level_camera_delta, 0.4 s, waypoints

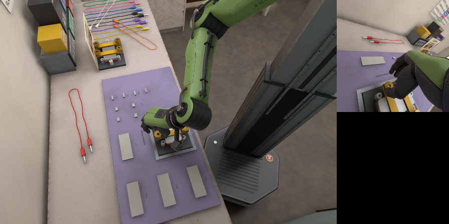R -38 627 291, -3 100 1, -87 -3 49, 37, tips 14 21 124, 24 73 125, 6 72 125, -10 41 66. Base. Camera 728, 0 86 51, 100 -1 0

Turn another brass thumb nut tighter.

R500500502500500500499t500500500i500500500m500500499r500500500 B500500499
